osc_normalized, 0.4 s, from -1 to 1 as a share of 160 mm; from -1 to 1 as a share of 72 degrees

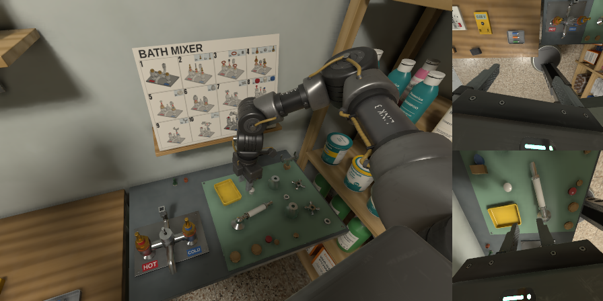R 508 -312 165, 0 0 -100, -100 -2 0, 37. L 400 270 531, 0 0 -100, -39 -92 0, 110. Base. Head -27 43. Camera 124 -38 769, 65 -33 -69, -46 -89 0

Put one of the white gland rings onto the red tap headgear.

[-0.098, -0.558, -0.204, 0.001, 0.006, 0.351, 0.34, 0.000, 0.000, 0.000, 0.000, 0.000, 0.000, -1.00, 0.000, 0.000, 0.000, 0.000, 0.000]
